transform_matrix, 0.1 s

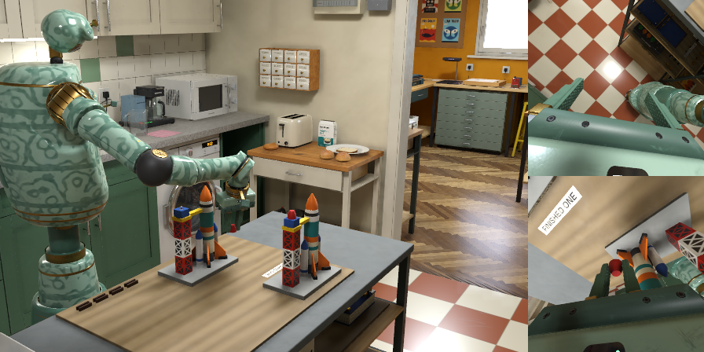R 457 -340 144, -1 25 -97, -99 -11 -1, 23. L 264 443 271, 43 -25 -87, -51 -86 0, 110. Base. Camera -153 -1830 759, 42 87 -27, 90 -43 0
right matrix: 0.106 -0.994 -0.014 0.457 -0.963 -0.106 0.246 -0.340 -0.246 -0.012 -0.969 0.144; gripper: 0.023
left matrix: 0.747 -0.505 0.432 0.264 -0.439 -0.863 -0.250 0.443 0.499 -0.003 -0.867 0.271; gripper: 0.110
base: 0.000 0.000 0.000

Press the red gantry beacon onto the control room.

right matrix: 0.161 -0.986 -0.045 0.433 -0.953 -0.167 0.251 -0.339 -0.255 0.003 -0.967 0.193; gripper: 0.000
